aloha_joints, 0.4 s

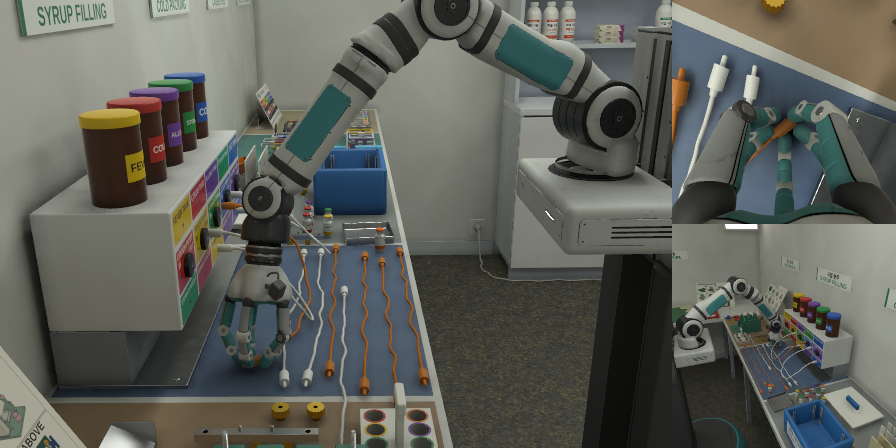R joints -16 52 89 35 32 20, 650 247 824, 10 35 -93, 84 -53 -11, 24, tips 0 -20 146, 20 -6 146, 12 16 146, -11 17 146, -19 -8 146. Torso joints 697. Base. Camera 496 1192 1375, 2 -94 -33, -100 -2 -2
[-0.273, 0.908, 1.555, 0.612, 0.567, 0.354, 0.15, 0.000, -0.020, 0.146, 0.020, -0.006, 0.146, 0.012, 0.016, 0.146, -0.011, 0.017, 0.146, -0.019, -0.008, 0.146, 0.697, 0.000, 0.000, 0.000]

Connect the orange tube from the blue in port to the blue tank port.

[-0.159, 0.914, 1.658, 1.232, 0.656, -0.304, 0.17, 0.000, -0.022, 0.147, 0.021, -0.006, 0.147, 0.012, 0.017, 0.147, -0.014, 0.018, 0.147, -0.021, -0.007, 0.147, 0.697, 0.000, 0.000, 0.000]
